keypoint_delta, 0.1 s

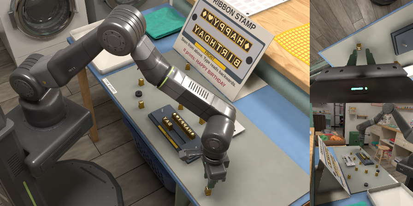R 159 999 626, 0 100 1, -18 -1 98, 26. Base. Camera 1072, -1 72 69, 100 1 0

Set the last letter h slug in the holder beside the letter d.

R504502493501499499497500499 B500500500
